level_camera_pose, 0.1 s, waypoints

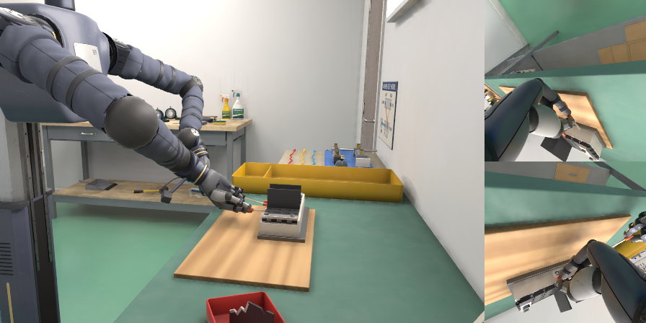R 14 317 994, 89 22 -40, 14 70 70, 0, tips 15 37 124, 16 54 126, 6 44 67, -10 41 60, -22 41 54. L -30 325 1151, 92 35 -21, 40 -70 59, 0, tips 15 -37 125, 16 -56 126, 6 -44 66, -10 -42 59, -21 -40 55. Base. Camera 373, 0 19 98, 100 -1 0
R504579498589522460514570570000t500500500i500500500m500500500r500500500l500500500 L493581538592535479540430559000t500500500i500500500m500500500r500500500l500500500 B500500500

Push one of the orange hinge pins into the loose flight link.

R511579496589522460514570570000t501506498i501493498r500499501l501500500 L493581537592534479540430559000t501492498i501506498 B499500500
